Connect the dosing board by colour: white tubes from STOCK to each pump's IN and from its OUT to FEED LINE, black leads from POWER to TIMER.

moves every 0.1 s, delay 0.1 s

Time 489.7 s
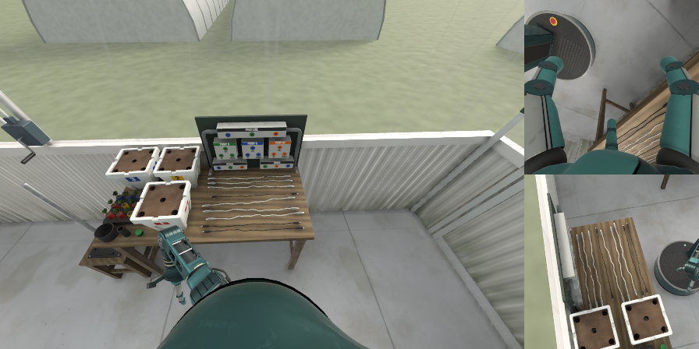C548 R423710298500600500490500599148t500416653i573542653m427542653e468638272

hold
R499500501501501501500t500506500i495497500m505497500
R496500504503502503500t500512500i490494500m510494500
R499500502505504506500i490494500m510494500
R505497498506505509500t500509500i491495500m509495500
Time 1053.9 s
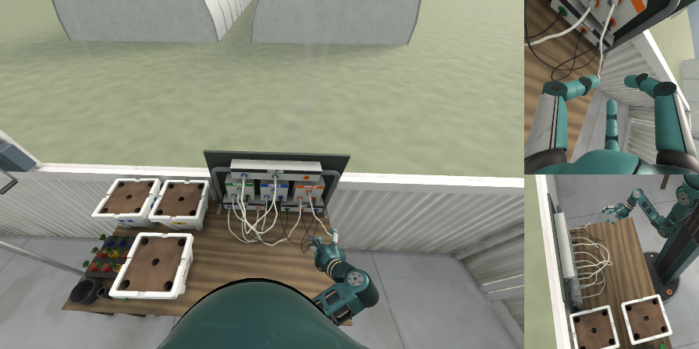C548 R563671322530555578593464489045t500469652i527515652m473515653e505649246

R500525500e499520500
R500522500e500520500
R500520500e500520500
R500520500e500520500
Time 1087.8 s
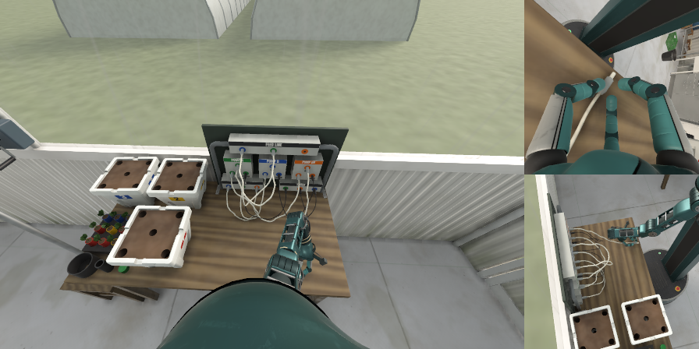C548 R533711298471566430407462503023t500480653i517510652m483510652e514638284

R500510499
R500508500
hold
R499504500
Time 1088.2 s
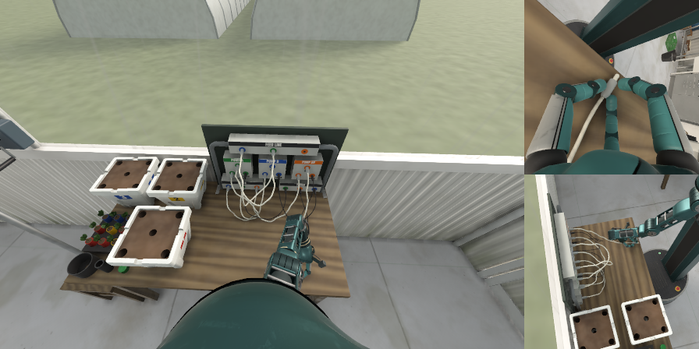C548 R533714298471565430407462504021t500482651i517510652m484509652e514637285

Rt500497501
hold
Rt500496502m498501501
R499502499
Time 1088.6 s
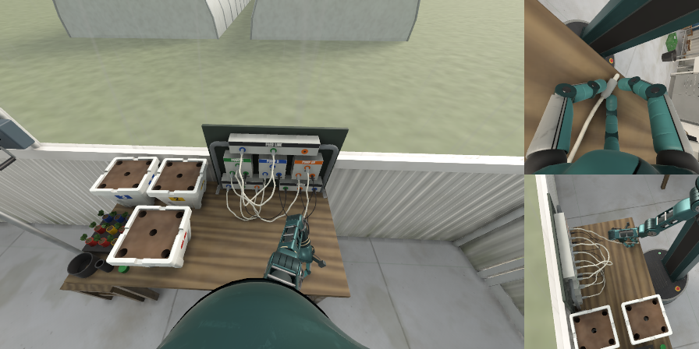C548 R533714298471565430407462504021t500482651i517510652m484509652e514637285

R499501498t500495502
R499502498t500495502
R499503498t500494502m498501501
Rt500494503m497502502
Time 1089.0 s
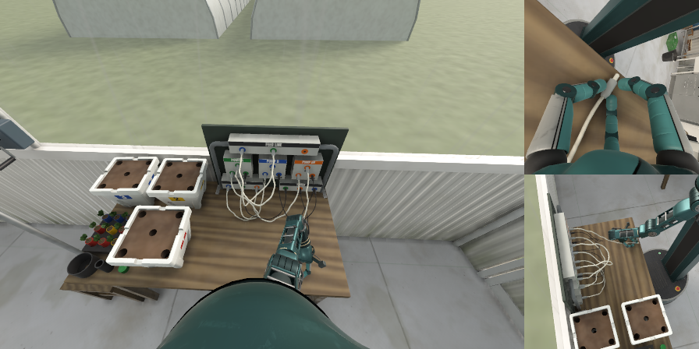C548 R533714297471565430407463503022t500482651i517510652m484509652e514638284

hold
R499504498t500493503
hold
hold
R499500498t500492503
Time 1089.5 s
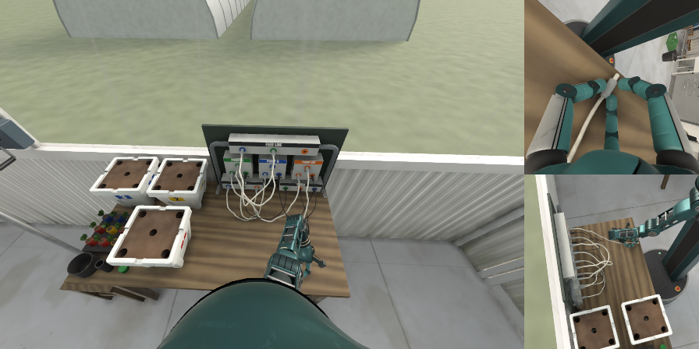C548 R533714298471566430407463503021t500482652i517510652m484509652e514637284

R499497498m496502501
Rt500493503
R500501499m501500499
R500504499t500497501m502499499
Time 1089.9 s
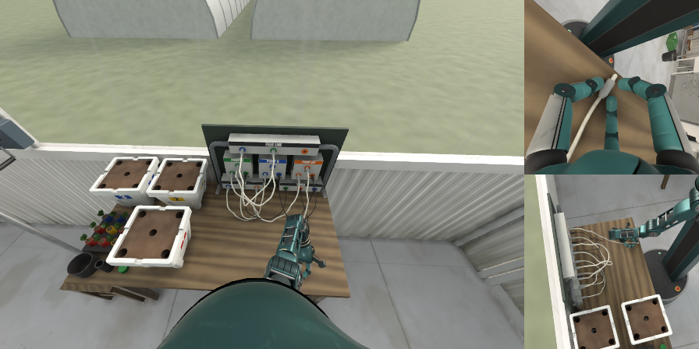C548 R533713297471566430407462503027t500477654i517510652m480511653e513638283

R500506499
R499506499
Rt500496501
hold
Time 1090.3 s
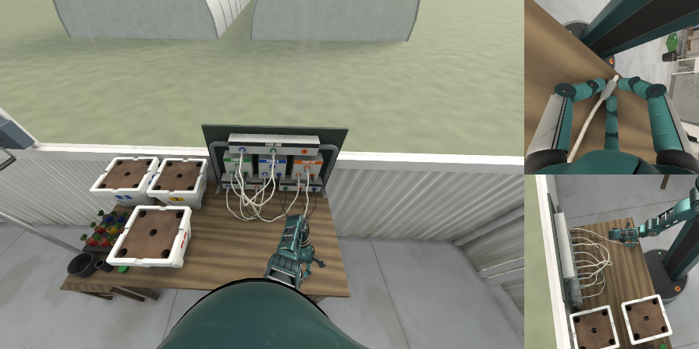C548 R533714297471565430407463504024t500480653i517510652m482510653e514638284

hold
Rt500523494m518489493
Rt500525493m520489491
Rt500521494m517490492
Rt500516494
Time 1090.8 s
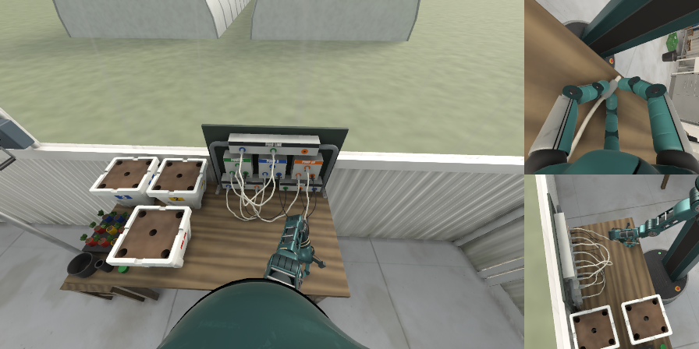C548 R533714297471565430407463503016t500488653i517510652m486508652e514638284

Rm516490491
Rm517490491
hold
hold
Rt500514493
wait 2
R498501499
